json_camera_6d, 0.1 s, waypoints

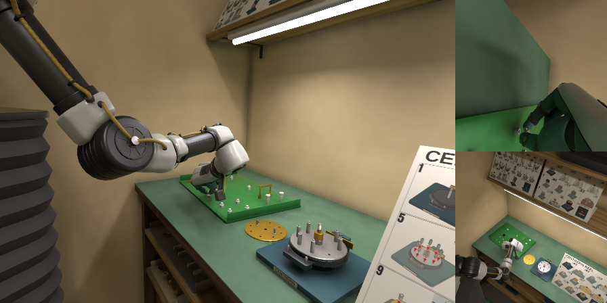R -66 132 849, 13 57 81, -97 -7 21, 0, tips 15 38 125, 17 55 126, 6 44 65, -10 41 58, -21 41 52. Base. Camera 323, 4 -98 -19
{"arm": {"position": [-0.066, 0.132, 0.849], "rotation": [-0.181, 0.816, -0.548, -0.975, -0.075, 0.210], "gripper": 0.000, "thumb": [0.015, 0.038, 0.125], "index": [0.017, 0.055, 0.126], "middle": [0.006, 0.044, 0.065], "ring": [-0.010, 0.041, 0.058], "little": [-0.021, 0.041, 0.052]}, "base": [0.000, 0.000, 0.000]}

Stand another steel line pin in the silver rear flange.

{"arm": {"position": [-0.066, 0.121, 0.846], "rotation": [-0.181, 0.816, -0.549, -0.975, -0.076, 0.209], "gripper": 0.000, "thumb": [0.016, 0.047, 0.122], "index": [0.018, 0.046, 0.123], "middle": [0.006, 0.044, 0.064], "ring": [-0.010, 0.041, 0.058], "little": [-0.021, 0.041, 0.052]}, "base": [0.000, 0.000, -0.001]}
